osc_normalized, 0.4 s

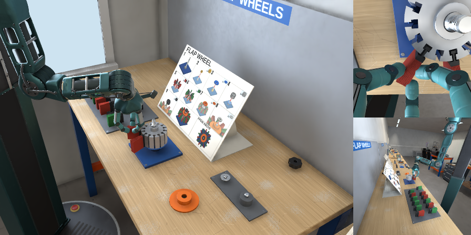R 342 143 92, -3 5 -100, 29 -96 -6, 14, tips 0 -19 152, 11 6 151, -13 7 150. Base. Camera 833 -650 765, -31 77 -56, 93 37 0

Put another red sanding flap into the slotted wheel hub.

[-0.002, 0.011, -0.002, 0.000, 0.000, 0.000, 0.78, 0.000, -0.096, 0.043, 0.026, 0.057, 0.022, -0.021, 0.054, 0.018, 0.000, 0.000, 0.000]
